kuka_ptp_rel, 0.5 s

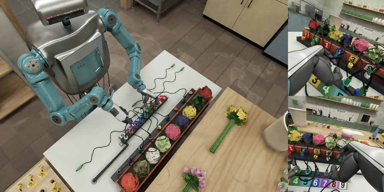R joints 38 12 -34 119 9 -90 69, 523 -51 1023, 23 48 -85, 95 -30 9, 11, tips 18 28 107, 17 66 107, 6 43 74. L joints 25 26 -45 107 -20 -56 128, 562 106 925, 62 -61 -49, -70 -72 0, 1, tips 18 -35 106, 19 -57 106, 6 -43 69. Torso joints 336. Base. Camera 809 -325 1945, -30 40 -87, 74 67 5

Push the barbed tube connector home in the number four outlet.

R: PTP_REL {A1 5.38, A2 0.23, A3 -9.76, A4 0.80, A5 -3.93, A6 -15.14, A7 -6.95}
R: GRIP(11.7)
L: PTP_REL {A1 2.81, A2 6.10, A3 2.18, A4 13.76, A5 9.81, A6 -10.72, A7 -5.83}
L: GRIP(12.0)
L: SET_thumb({thumb_x 0.3, thumb_y 0.9, thumb_z 0.3})
L: SET_index({index_x 0.2, index_y -0.8, index_z 1.2})
L: SET_middle({middle_x 0.1, middle_y 0.0, middle_z 1.9})
